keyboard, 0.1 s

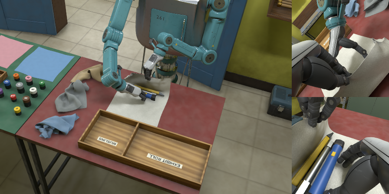R 24 1243 1263, 18 86 47, 91 4 -41, 62, tips 15 8 125, 21 86 126, 4 86 125. L 79 1157 1311, -5 100 -7, 56 8 82, 0, tips 14 -42 125, 22 -49 125, 4 -45 125. Base. Camera 2025, 4 70 71, 100 -6 0

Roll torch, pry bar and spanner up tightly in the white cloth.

R> x4 thumb 0 4 1 index 0 -3 0 middle 0 -1 0 L> a1 r1 s2
